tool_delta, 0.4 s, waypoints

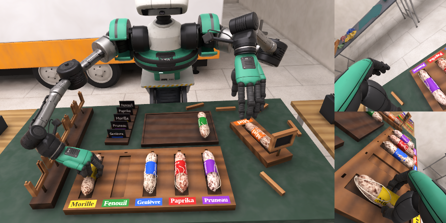R -300 620 532, 9 100 1, 100 -9 -2, 33, tips 15 25 124, 23 72 125, 6 73 125, -9 41 57, -21 40 52. L 189 375 562, 0 100 0, 0 0 100, 96, tips 15 12 123, 21 -106 124, 4 -106 125, -13 -107 122, -28 -104 102. Base. Camera 1485, -3 57 82, 100 5 0

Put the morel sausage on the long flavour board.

R500500500500500499507t500496500i500504500m500503500r500500501l500500501 L500500500 B500500500
